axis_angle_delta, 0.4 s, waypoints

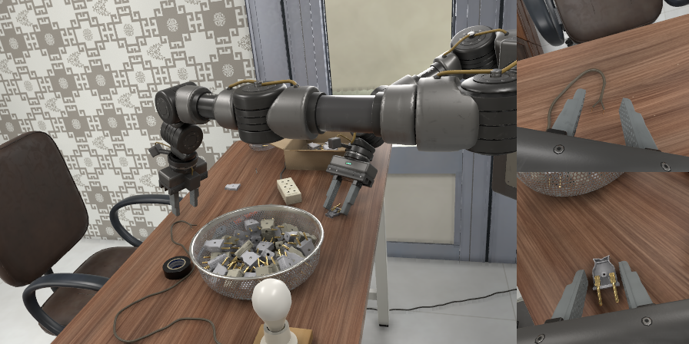R 471 280 766, -19 68 -71, 96 27 0, 41. L 670 593 806, 26 8 -96, 29 -96 0, 45. Camera -385 848 1335, 84 -37 -40, -46 -88 -14

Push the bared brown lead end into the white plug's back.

right position: 0.0 0.0 0.0; rotation: 0.09 0.12 0.99 0.1; gripper: 0.1
left position: 0.0 0.0 -0.1; gripper: 1.2
